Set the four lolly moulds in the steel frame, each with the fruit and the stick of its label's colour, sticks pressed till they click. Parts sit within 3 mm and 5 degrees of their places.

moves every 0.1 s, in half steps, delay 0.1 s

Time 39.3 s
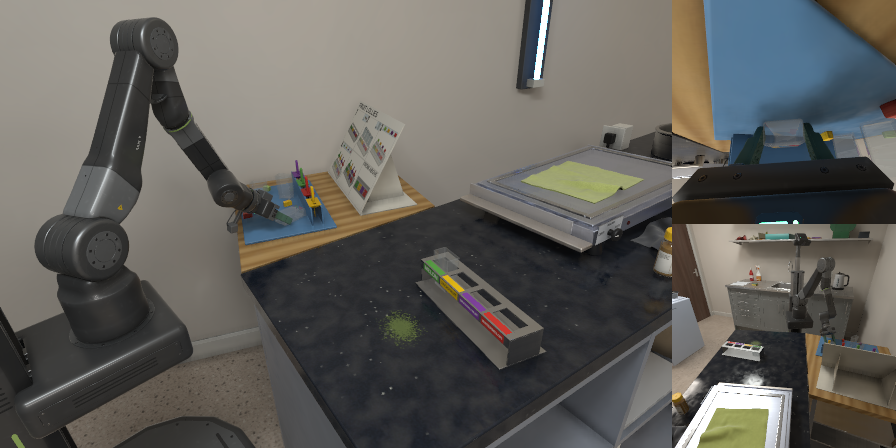C527 R451638536551567554428500569053e401508487

R485472488
R474446480
R475438479502500499500
R486442487504500498500
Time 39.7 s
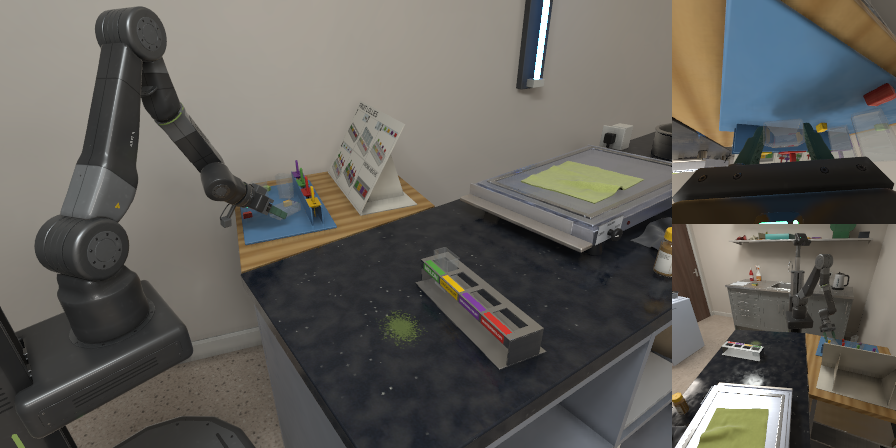C527 R447630533551567554428500569053e398503481

R502436486509506500500
R518430477514512502500
R534436462519518506500
R546448449520526508500
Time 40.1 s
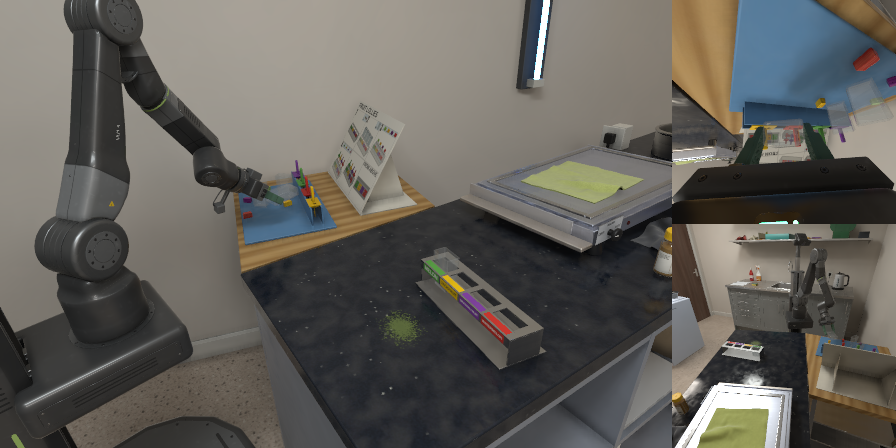C527 R449616529554563556432493573053e394494467

R547464448517530511500
R544478450515530512500
R541484454516530514500
R538488456515532515500
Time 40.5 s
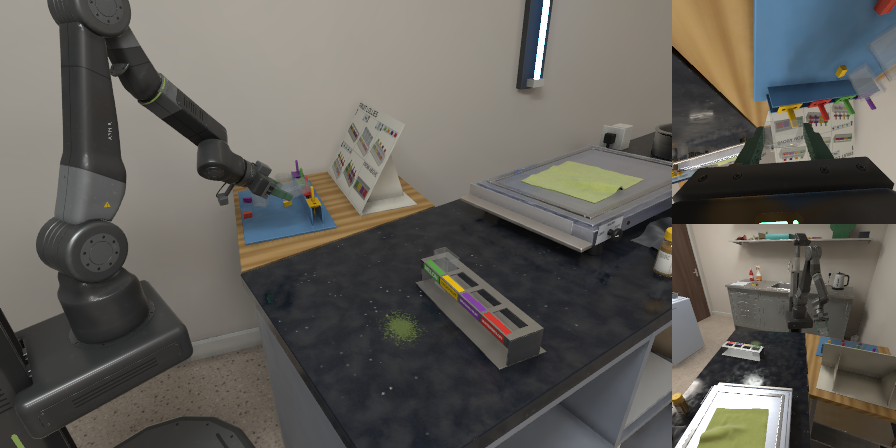C527 R459609518560561552451477584053e394490457

R536492456515532515500
R535492459515530515500
R535494459515528515500
R534494457517528516500
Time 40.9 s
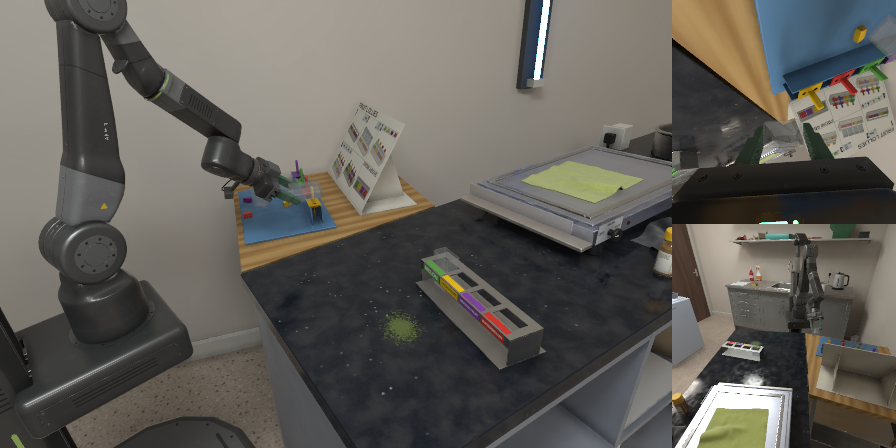C527 R467607509564563544475463590053e396489451

R534494457519528515500
R533494460519526515500
R533496460521526514500
R533494460524526515500
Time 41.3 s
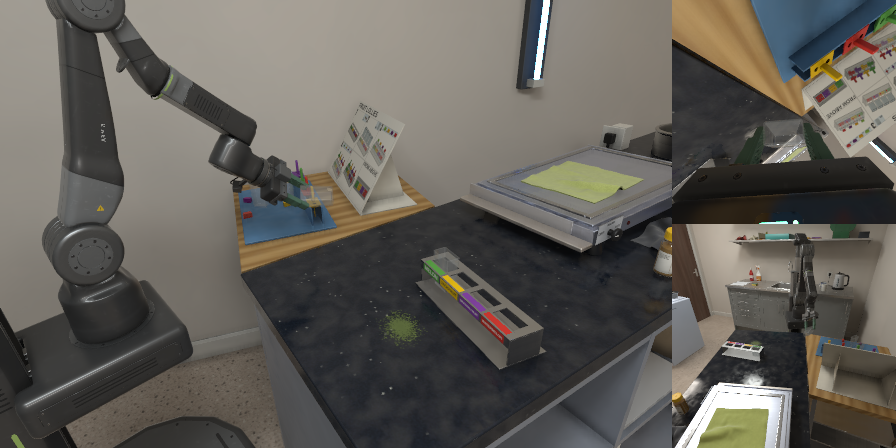C527 R475606500565565539499449586053e399488445

R533494460524524515500
R535494459525522514500
R534494462525520514500
R534494462524520512500
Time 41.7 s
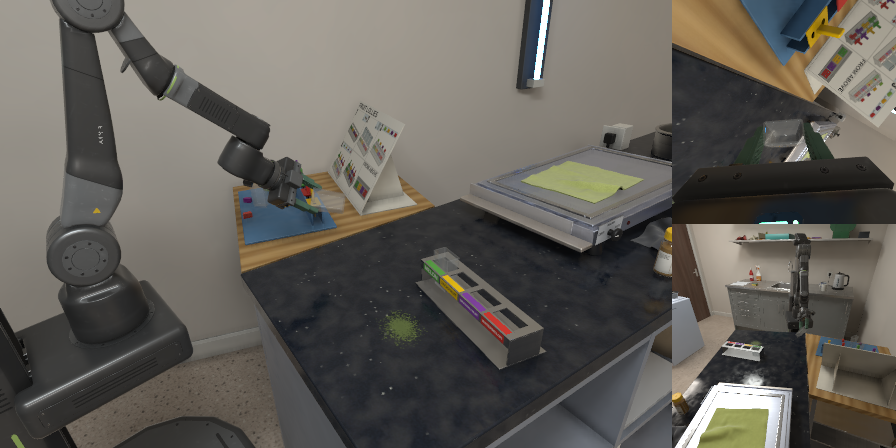C527 R483606491565564540520434573053e401488441

R533492460525520514500
R535492459525522514500
R537492458525522514500
R539492457525522514500
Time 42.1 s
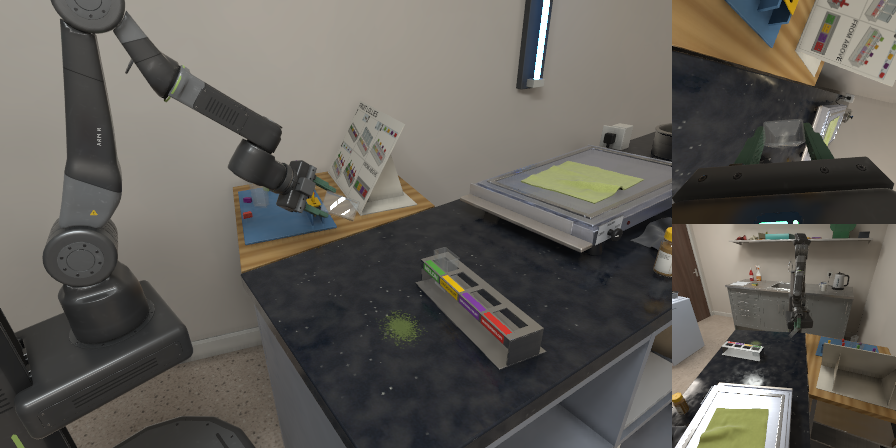C527 R491605483565563542538425554053e405488438

R539492455525522514500
R537492454524522517500
R539492455524522517500
R541494454524522515500
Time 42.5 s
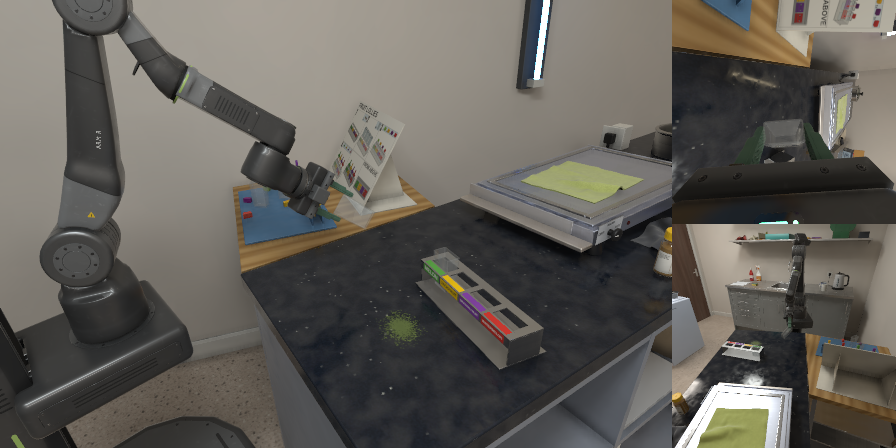C527 R500603473564563544555422531053e408489434

R542494451524524515500
R540492452524524515500
R542492451522524516500
R541492449521524518500
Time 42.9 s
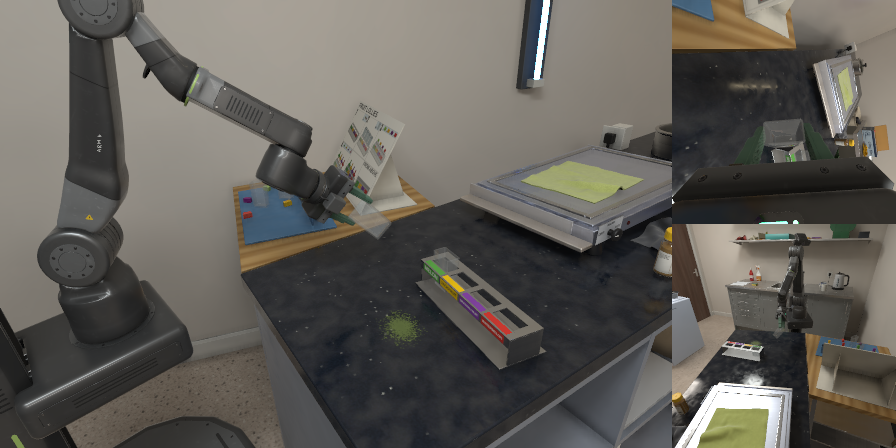C527 R509602462565563544567426506053e413490431

R543492448521524518500
R544494450521524518500
R544494450518524518500
R543492448516526519500
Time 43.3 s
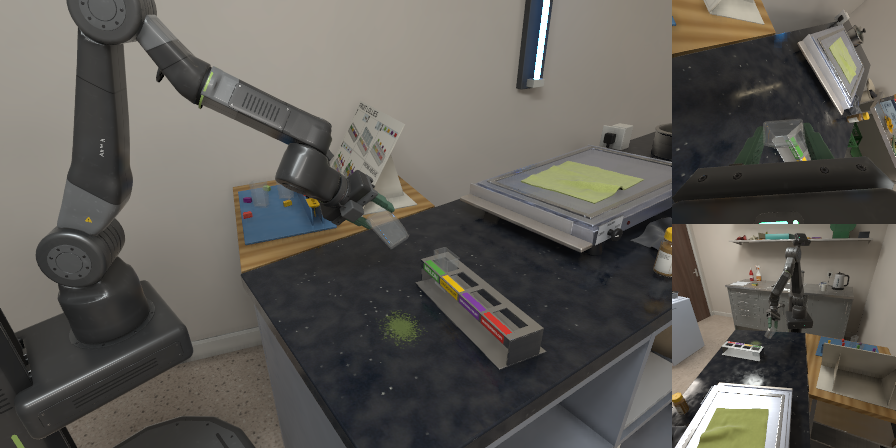C527 R519601451563565543576438482053e418492428

R543492448516528519500
R542494447516528519500
R542494447516528519500
R545492447515528517500
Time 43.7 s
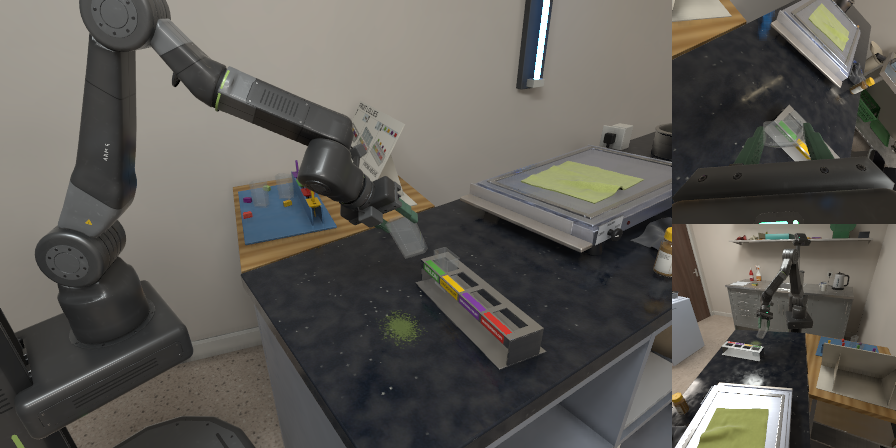C527 R529600439561569538579454459053e424495425

R543494448515528517500
R543494448515530517500
R543492448515530515500
R542492447512530514500
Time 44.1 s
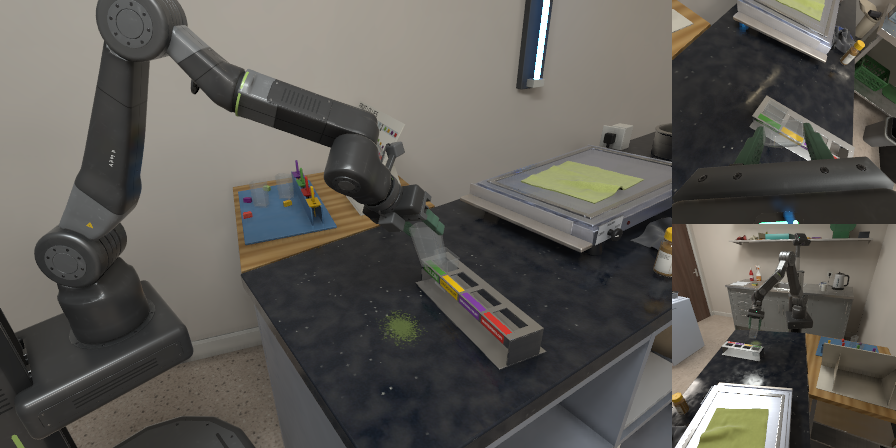C527 R540599427559573534572470438053e430499422

R542492447514532513500
R544492446515532512500
R547492444514532510500
R549492443514532510500
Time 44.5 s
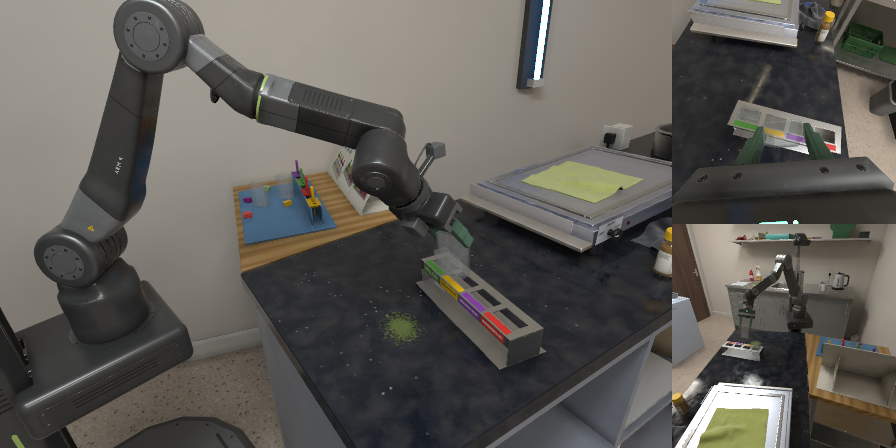C527 R550597415559576528558485420053e437503419

R554490436514530506500
R561492427513528502500
R555502433509522500500
R545512447505516497500
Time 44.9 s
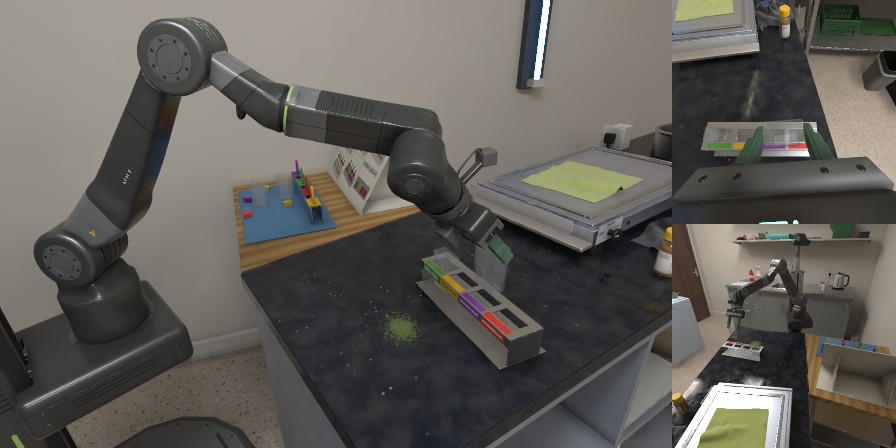C527 R563596400560576523539497408053e445510413

R528518467502510499500
R510522486
R500512496
R497502499
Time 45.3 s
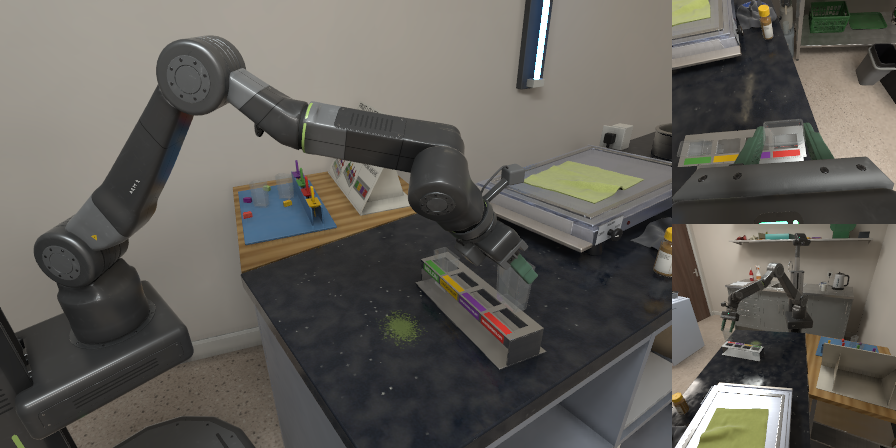C527 R569601394562576520533498406053e451517410

hold
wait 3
R496498500
R495498503
hold
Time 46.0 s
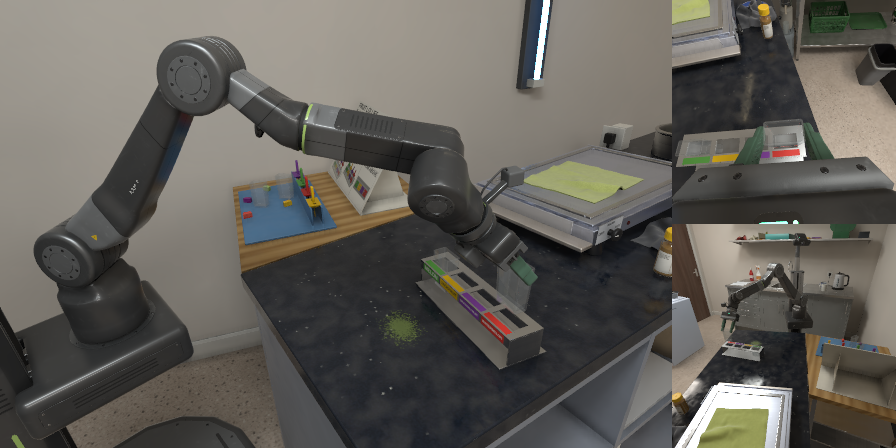C527 R568601394562576520533498406053e452517410

R496496502
hold
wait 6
R500520500501498502500
R503540501
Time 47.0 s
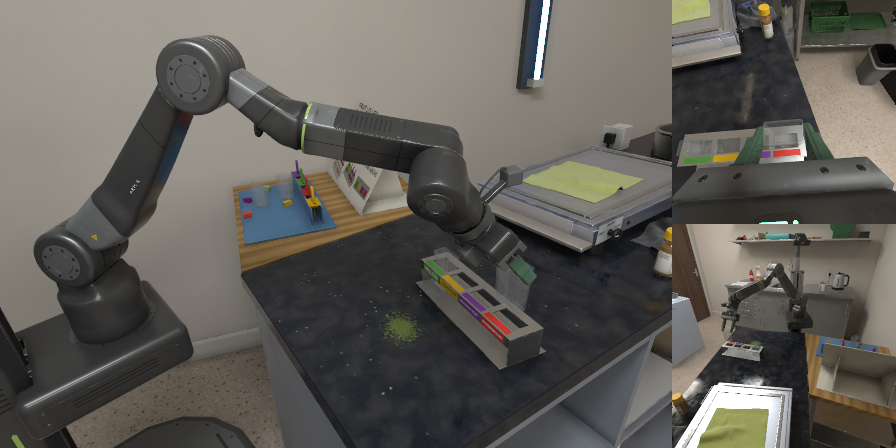C527 R568601394562576520533498406053e451517410

R503538501
R498526501502500499500
R497520499
R497526499
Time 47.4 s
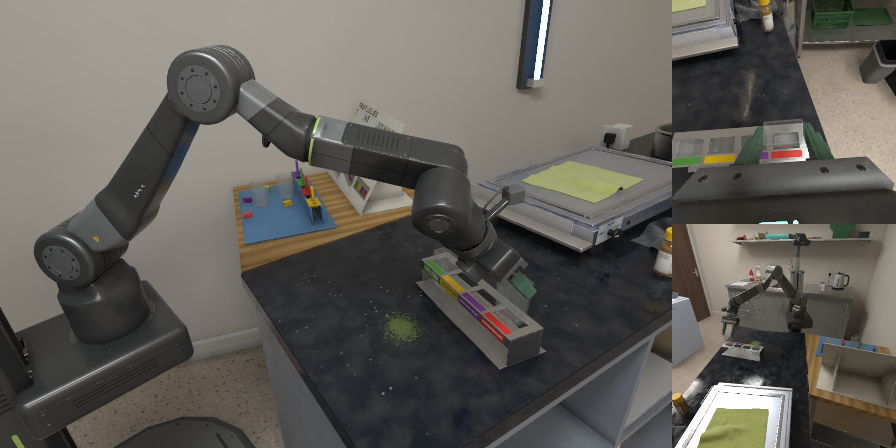C527 R569609394561576522534499406053e455521409

R496538502
R496546502
R497542499
R497534499
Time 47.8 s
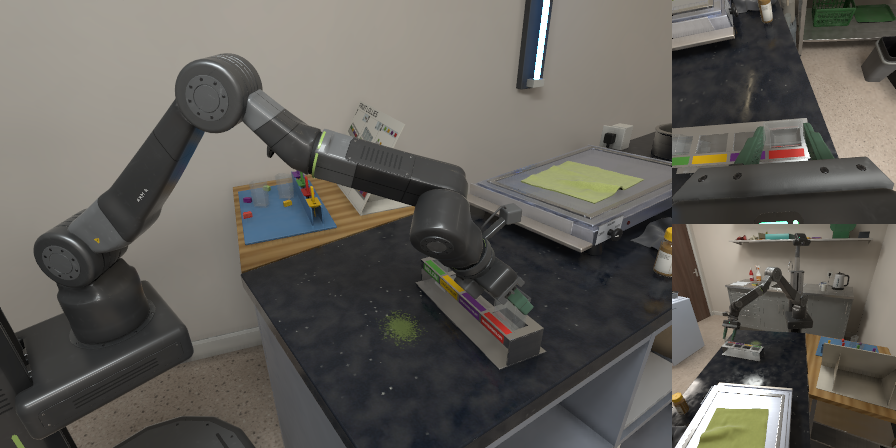C527 R569617395561576522534499406053e457524409

R497522499
R498514501500500500515
hold
R496500502
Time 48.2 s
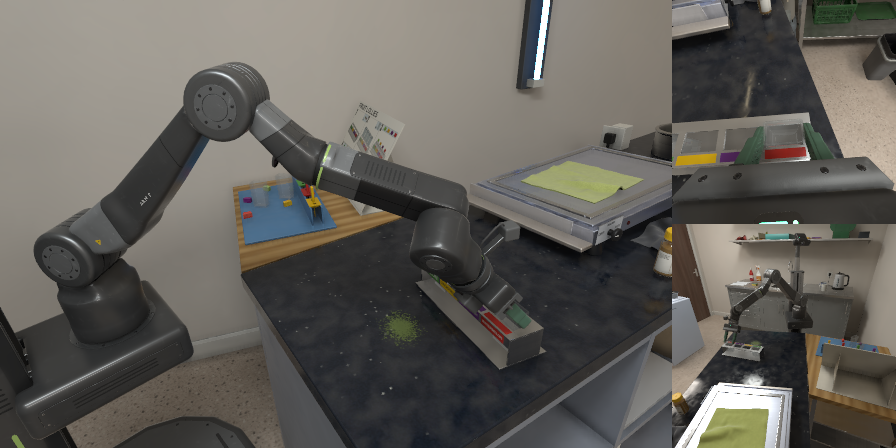C527 R569624394561576522534500406053e459527408

hold
hold
R497498499
hold
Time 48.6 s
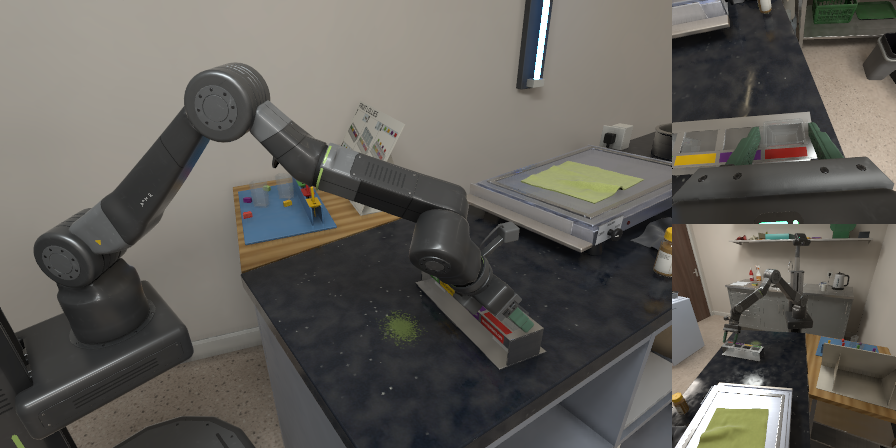C527 R569624394561576522534499406068e459527408

hold
hold
R498472501
R496448502500500500486
R488446511
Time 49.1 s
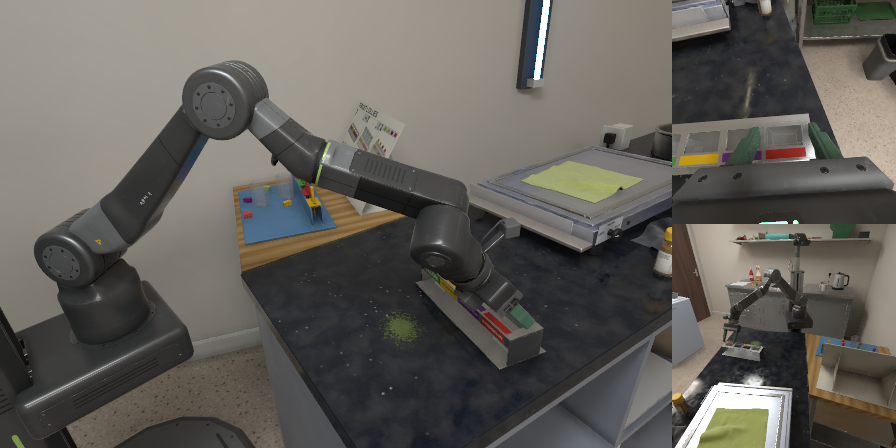C527 R569620394561576522534499406068e459526408

R477458525500498500500
R458474553503496501500
R440486576506496503500
R432492585512498501500
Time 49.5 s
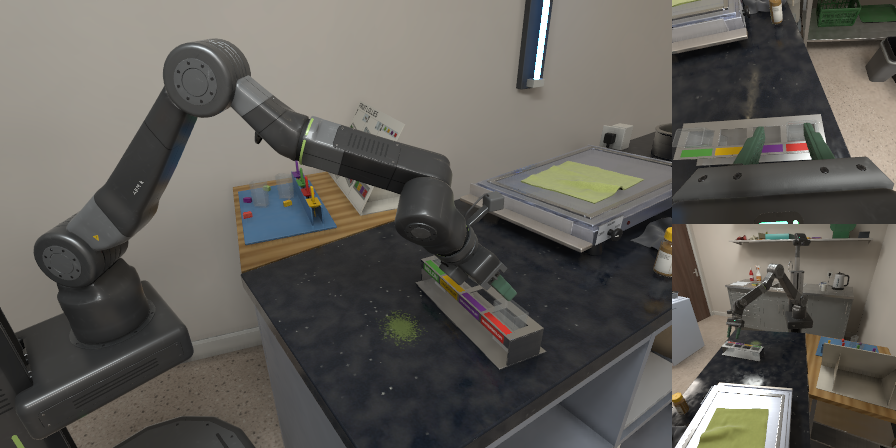C527 R562613403560576524536501407054e453518412

R432494585514500497500
R432494585517504493500
R433494587520508490500
R434494586517512489500
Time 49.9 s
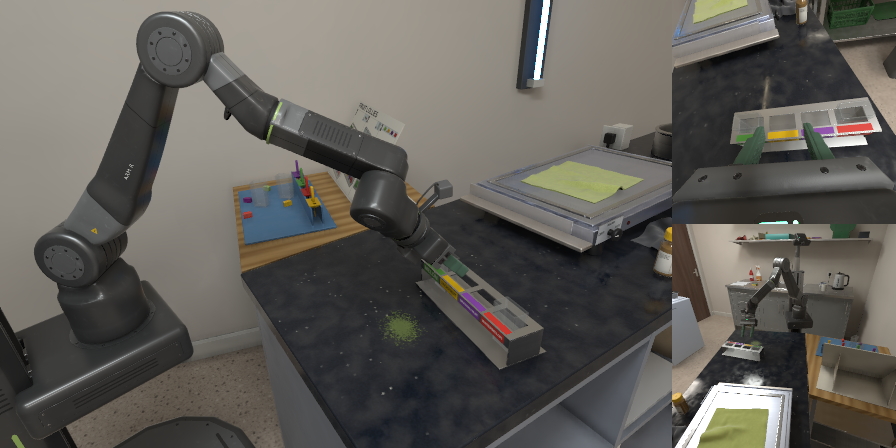C527 R548612422563571531534510407054e443508418

R433494584514514488500
R435494583511516490500
R433496580505518493500
R433498580500520496500
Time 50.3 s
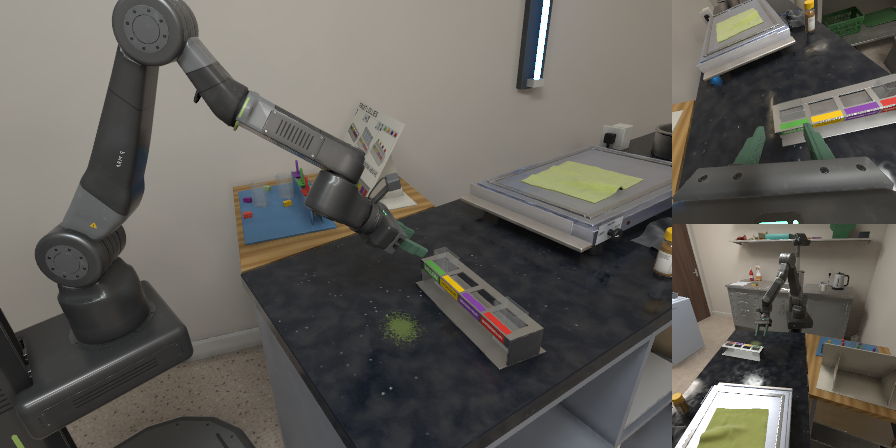C527 R534611441573562529524517404054e433501425

R434498577495520498500
R444498565493516499500
R453500554494512501500e476490524
R458500545495510503500
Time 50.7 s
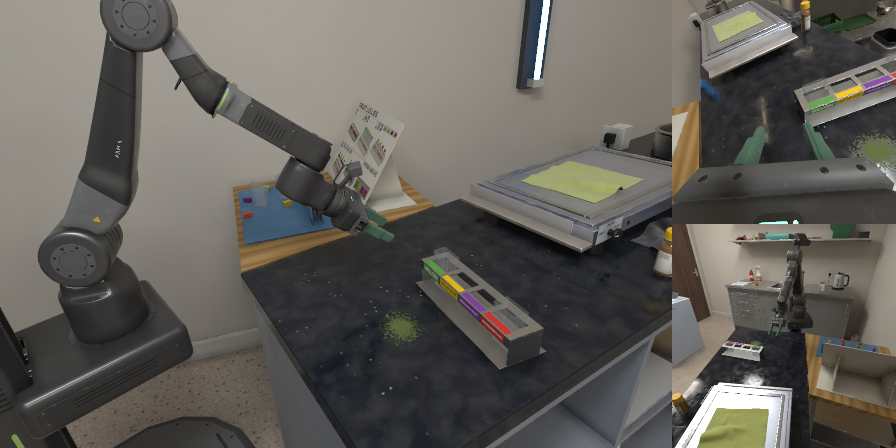C527 R521611456577562516511512401054e425496435

R451500553493510504500
R439500570490512503500
R433498580492512502500
R430500582493512504500
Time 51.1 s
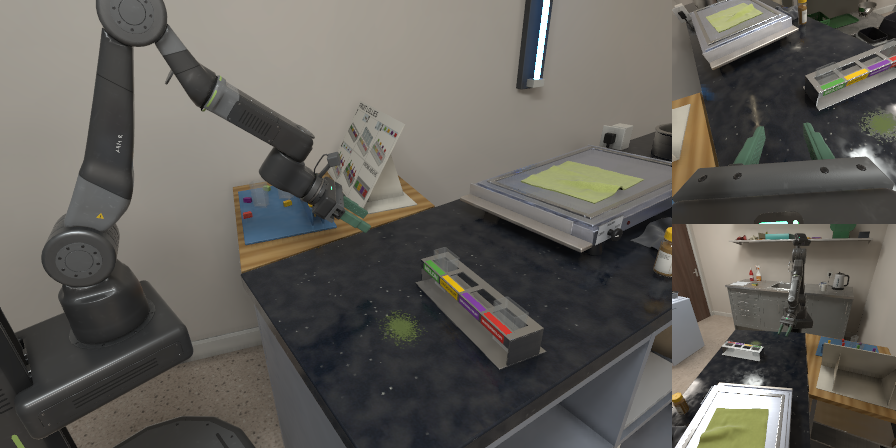C527 R509611470576564505501506400054e419494441

R431500579493510504500
R432498581495508503500
R432498581495508503500
R432500581496508502500
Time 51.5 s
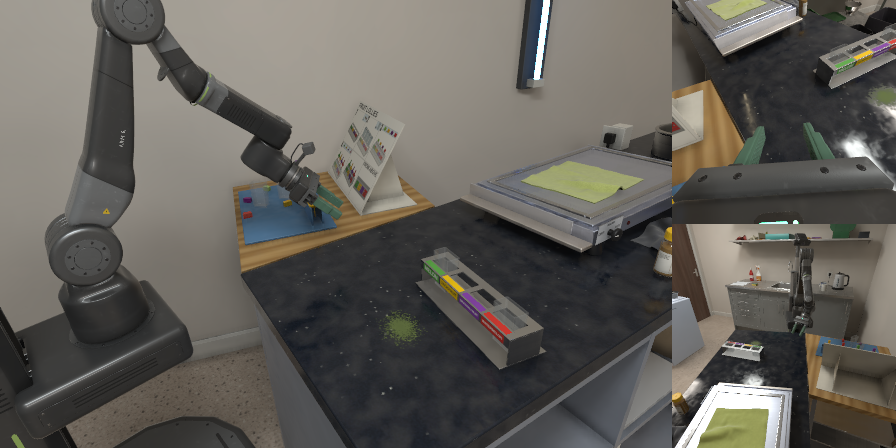C527 R494611488575566496494501400054e412494452

R432500581496508500500
R432498581496508500500
R433498580498508501500
R433498580500510500500
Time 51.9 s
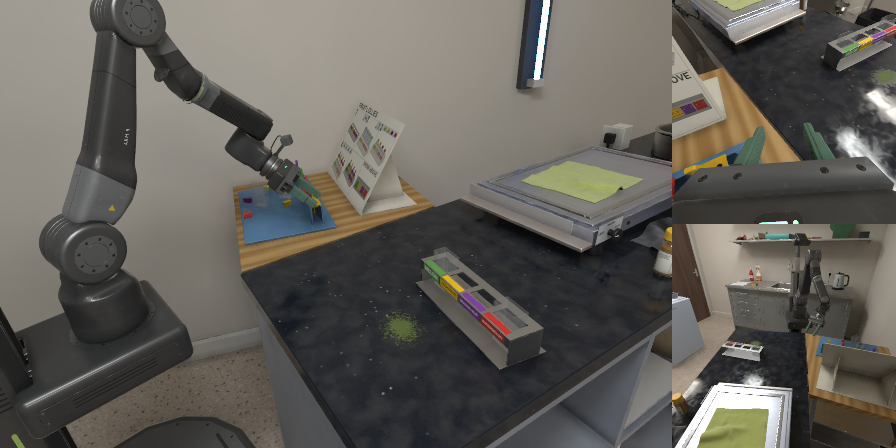C527 R479611506574566489487498401054e406496463

R433498580500510500500
R432498581500510500500
R432498581501512502500
R431500579500514504500
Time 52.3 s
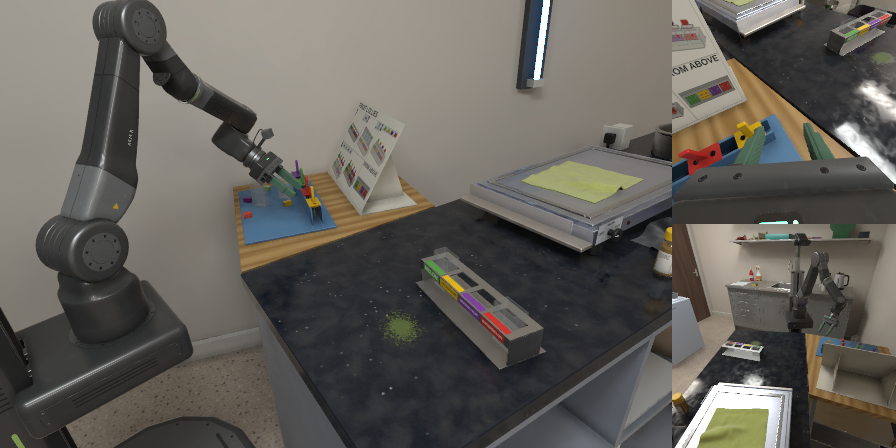C527 R464610524573566483479498402054e401500474

R432500578500516504500
R432500578501516506500
R431500579503514510500
R431500579504512512500
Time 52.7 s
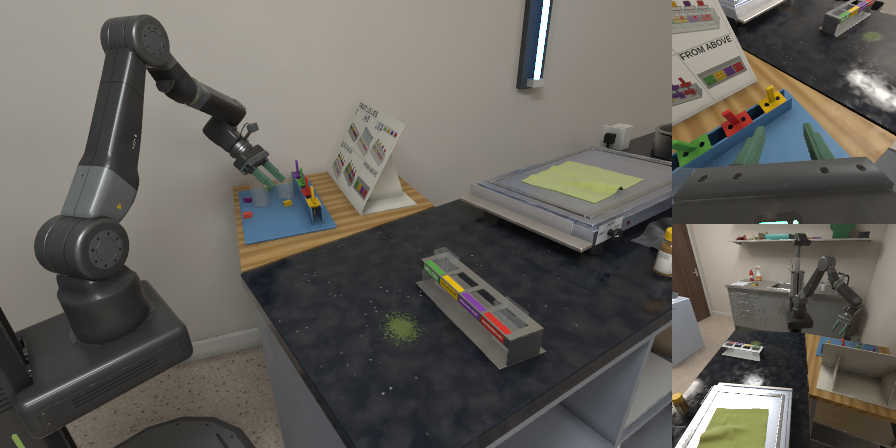C527 R448611542567569474468496405054e397506486

R432500581504508512500
R433500580505502509500
R440500572505498506500
R451498562506494503500
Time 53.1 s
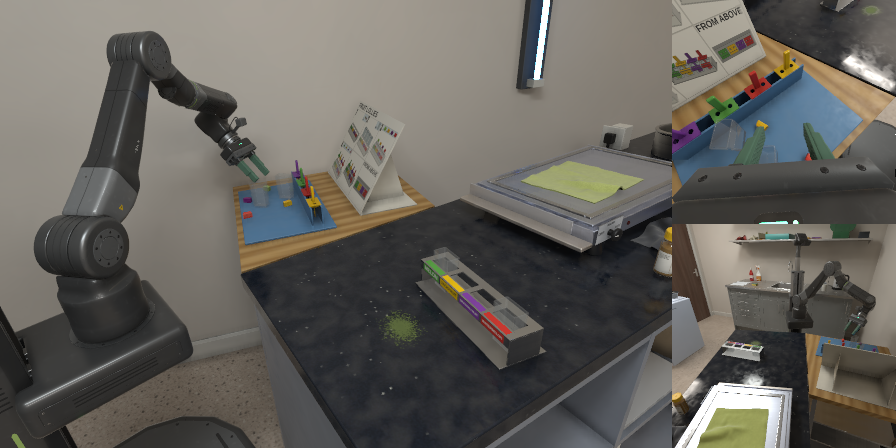C527 R433611560561575473464496407054e392514497

R463498546505494502500
R475498531505496502500
R487498518
R496498505502498499500
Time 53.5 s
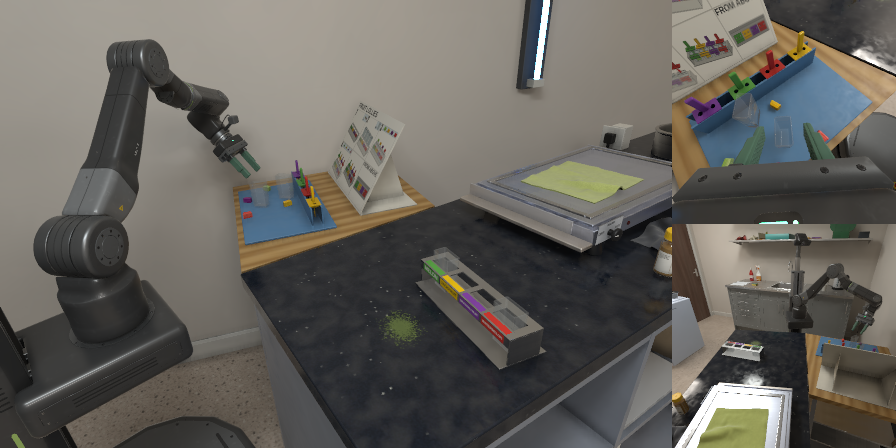C527 R426611570560577478467499406054e388518501

hold
hold
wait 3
R502498495
hold
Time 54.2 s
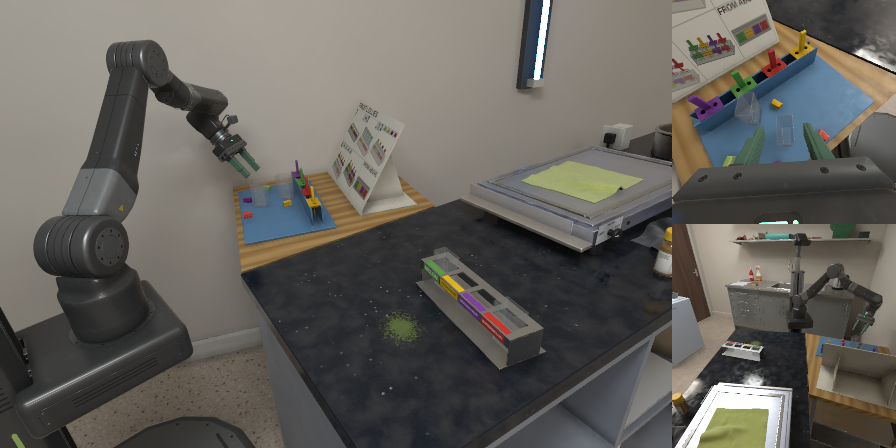C527 R426611570561576479467500405054e388518502

hold
hold
R513518491501502502500
R524538485
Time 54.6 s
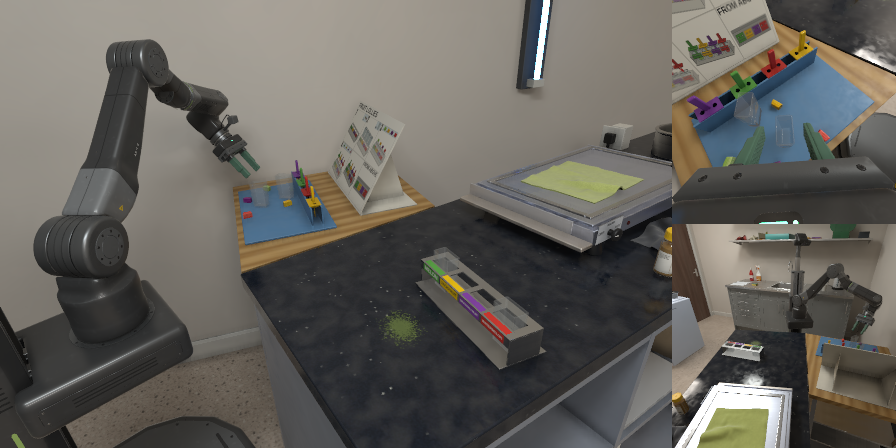C527 R426611570561576479467500406054e388518502

R522544486
R511540492
R504530495502500499500
R501522497
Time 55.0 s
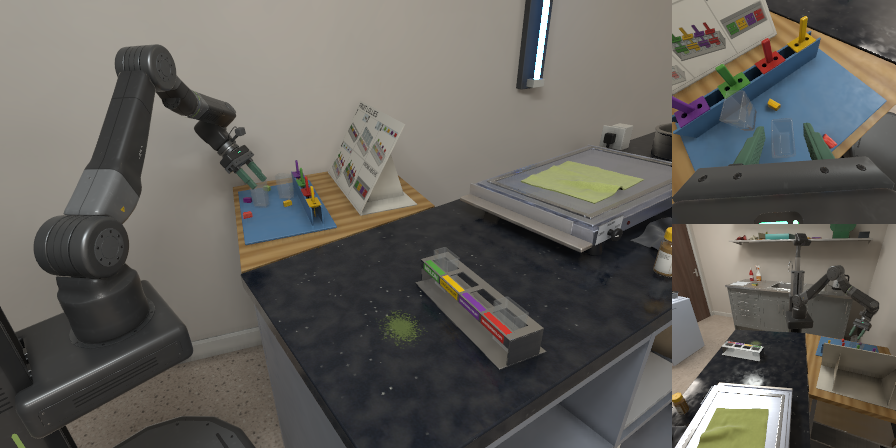C527 R430621568560577478466500406054e391521504

R499510498
hold
hold
R499498498500500500460
R499498498500500500460
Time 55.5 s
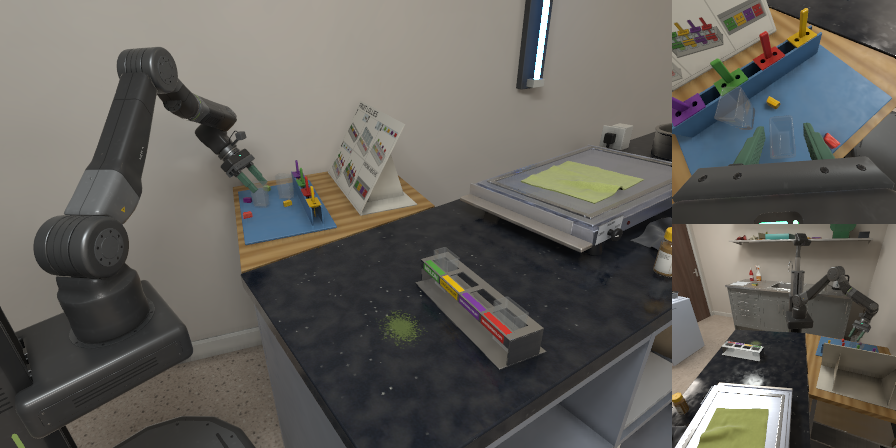C527 R430623568560577479466500406054e391522505

R501498497500500500460
hold
R501498497500500500460
R499498498500500500490
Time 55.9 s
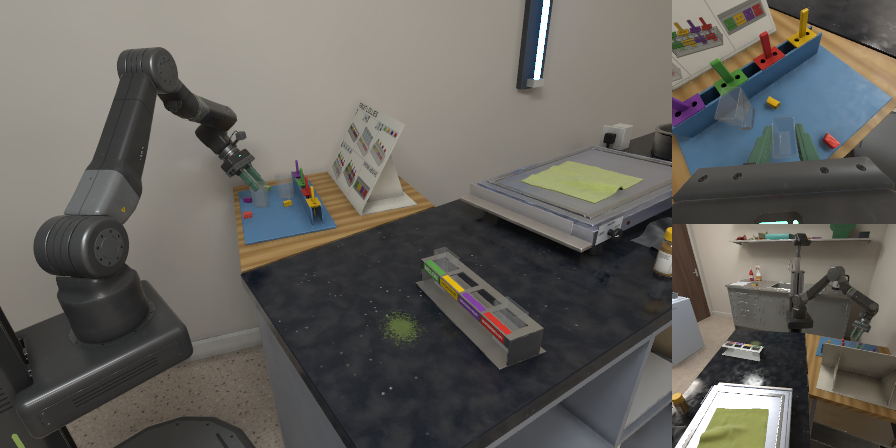C527 R430623568560577478466500406031e391522505

R499498498500500500490
R499498498500500500490
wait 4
R500474496
R502452495
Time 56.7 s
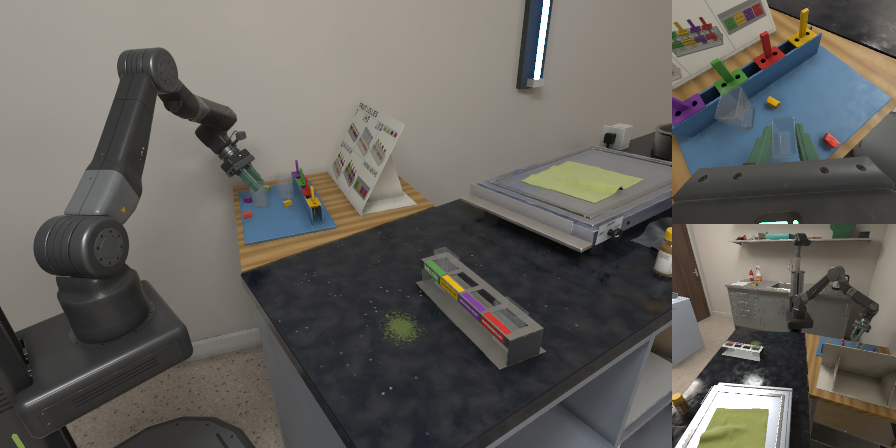C527 R430623568560577478466500406031e391523505

R507440487
R518440477500502500500
R538444456500504500500
R556456435500508500500
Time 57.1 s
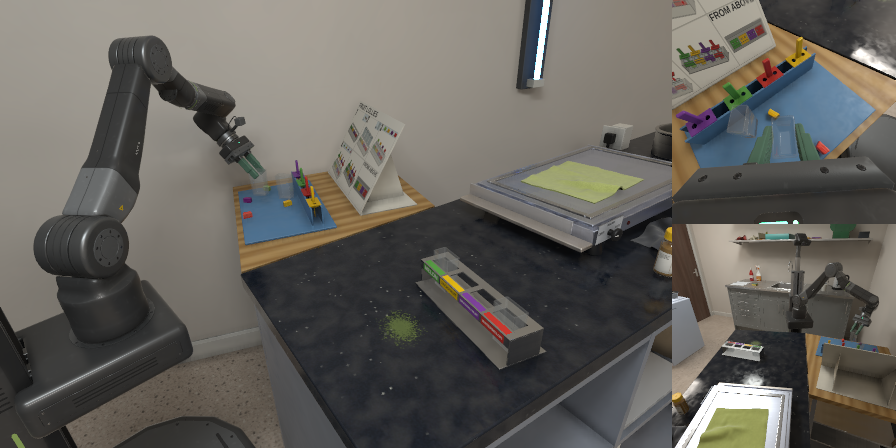C527 R433610565560577478466500406031e391516499

R566470423500510500500
R568480419500512500500
R569486417500514500500
R569488417500514500500
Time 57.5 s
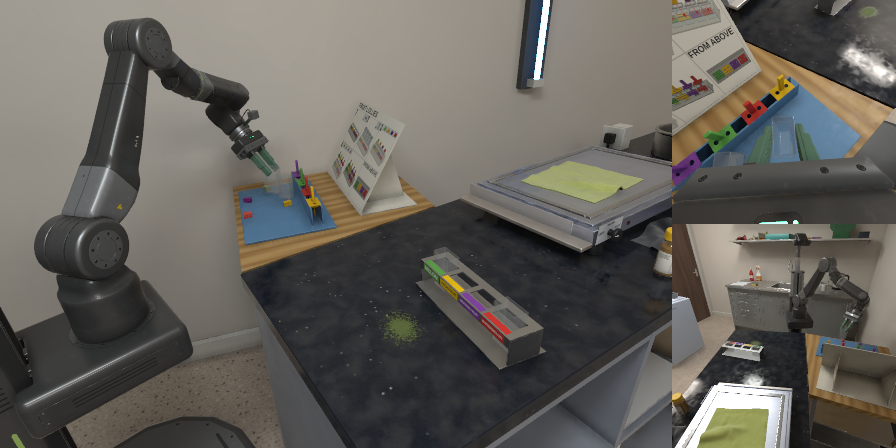C527 R448605548558577473458500409031e397508488

R567488417500516500500
R568488419499516498500
R568490419499516498500
R567488417500516500500
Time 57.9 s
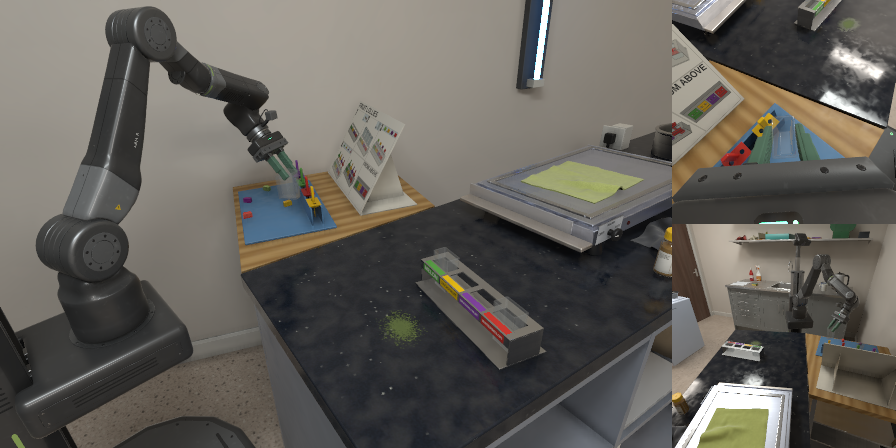C527 R463602530555577466448500415031e404503479

R567488417500514500500
R568488419500514500500
R567490417500516500500
R566490418500516500500
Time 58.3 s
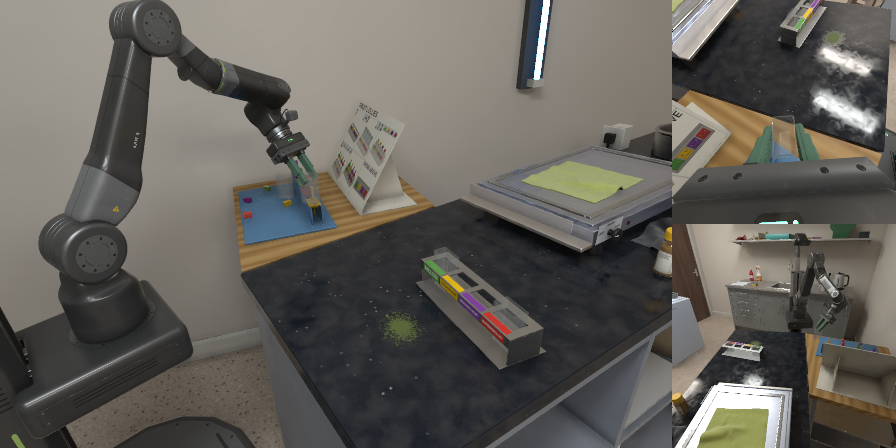C527 R479600512550577461438500421031e410501470

R567488420500514500500
R568486419499514498500
R568488419499516498500
R567488420500516500500
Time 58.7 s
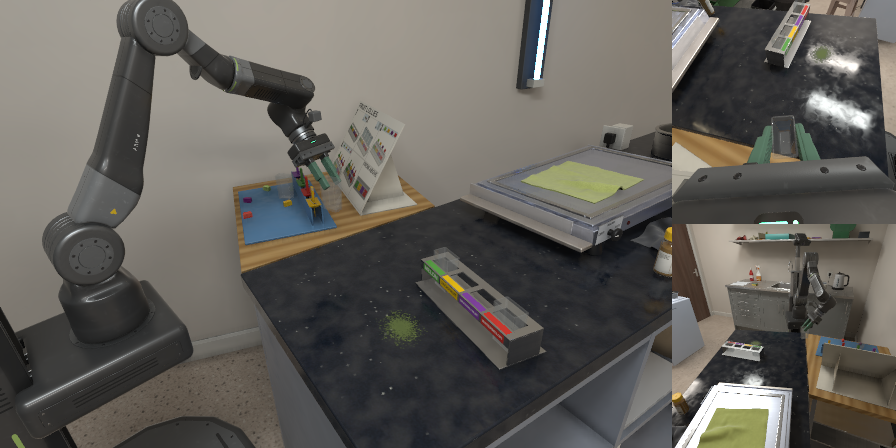C527 R494598495545577455430500429031e417500462

R567490420500516500500
R567488420499514498500
R567490420497514499500
R567488420500516500500
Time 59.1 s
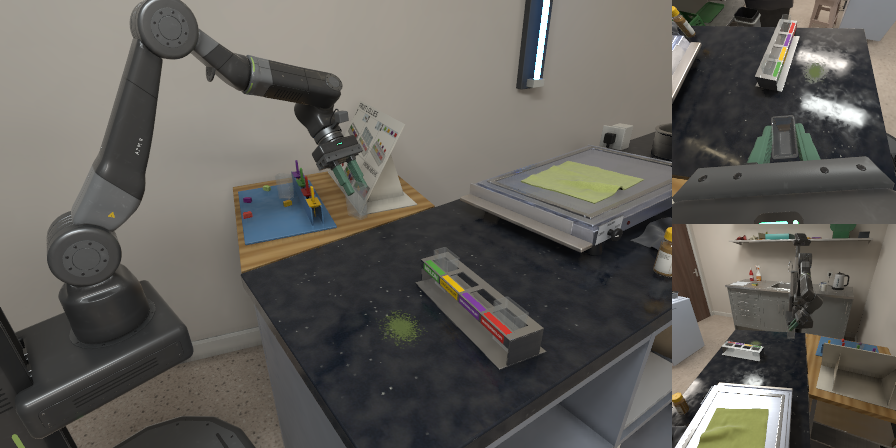C527 R509596477539577450422499438031e424501456

R565488421500516500500
R564488419500514500500
R565490421499514498500
R567488420499516498500
